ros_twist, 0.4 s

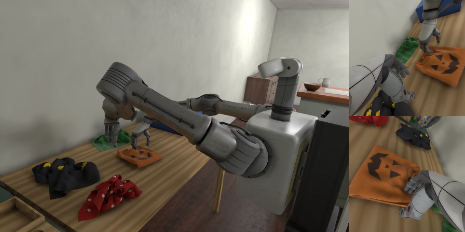R 794 -60 813, -7 -20 -98, 33 92 -21, 51, tips 13 17 134, 25 84 135, 7 84 135, -11 85 131. L 744 177 932, -7 4 -100, -88 46 8, 51, tips 13 -17 134, 25 -84 135, 6 -84 135, -12 -85 132. Base. Camera -144 811 1426, 60 -74 -31, -76 -65 7

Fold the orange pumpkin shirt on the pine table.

right_twist: {linear: {x: 0.001, y: -0.016, z: -0.001}, angular: {x: 0.00, y: 0.00, z: 0.00}}
right_gripper: {position: 0.051}
right_thumb: {thumb_x: 0.000, thumb_y: 0.000, thumb_z: 0.000}
right_index: {index_x: 0.000, index_y: 0.000, index_z: 0.000}
right_middle: {middle_x: 0.000, middle_y: 0.000, middle_z: 0.000}
right_ring: {ring_x: 0.000, ring_y: 0.000, ring_z: 0.000}
left_twist: {linear: {x: 0.000, y: 0.000, z: 0.000}, angular: {x: 0.00, y: 0.00, z: 0.00}}
left_gripper: {position: 0.051}
left_thumb: {thumb_x: 0.000, thumb_y: 0.000, thumb_z: 0.000}
left_index: {index_x: 0.000, index_y: 0.000, index_z: 0.000}
left_middle: {middle_x: 0.000, middle_y: 0.000, middle_z: 0.000}
left_ring: {ring_x: 0.000, ring_y: 0.000, ring_z: 0.000}
cmd_vel: {linear: {x: 0.000, y: 0.000}, angular: {z: 0.000}}
